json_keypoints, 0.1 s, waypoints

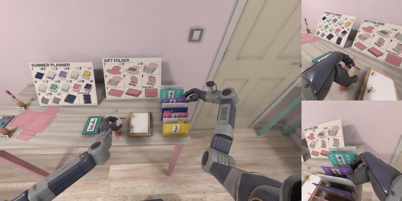R 627 -253 144, 6 76 -65, 99 -12 -6, 10, tips 15 34 124, 24 59 125, 6 59 125, -10 40 66, -21 40 59. L 533 147 83, 60 -48 -65, -70 -70 -13, 29, tips 15 -25 124, 24 -69 125, 6 -69 125, -10 -40 66, -21 -39 59. Base. Camera 115 -7 665, 71 -6 -70, -8 -100 0
{"right": {"points": [620.2, -343.5, 222.2, 611.9, -250.8, 144.9, 641.9, -254.5, 143.2], "thumb": [14.8, 33.9, 123.9], "index": [24.0, 59.0, 125.2], "middle": [5.9, 59.4, 125.1], "ring": [-10.1, 40.1, 65.7], "little": [-21.3, 39.5, 59.1]}, "left": {"points": [461.4, 204.2, 160.7, 515.4, 129.7, 79.8, 550.2, 164.2, 86.4], "thumb": [14.8, -24.6, 124.1], "index": [24.0, -68.8, 124.9], "middle": [5.8, -69.3, 124.6], "ring": [-10.0, -40.2, 65.9], "little": [-21.1, -39.3, 59.5]}, "base": [0.0, 0.0, 0.000]}

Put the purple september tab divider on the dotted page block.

{"right": {"points": [620.5, -344.9, 221.0, 614.4, -251.4, 145.0, 639.3, -254.5, 143.3], "thumb": [14.8, 37.9, 123.9], "index": [23.9, 54.0, 125.2], "middle": [5.9, 54.4, 125.1], "ring": [-10.2, 40.1, 65.9], "little": [-21.0, 39.5, 59.2]}, "left": {"points": [461.5, 204.3, 160.8, 515.6, 130.1, 79.9, 549.9, 163.9, 86.4], "thumb": [14.8, -24.7, 124.3], "index": [24.1, -69.0, 125.0], "middle": [5.8, -69.4, 124.7], "ring": [-10.1, -40.2, 65.8], "little": [-21.3, -39.2, 58.5]}, "base": [0.1, -0.5, 0.000]}
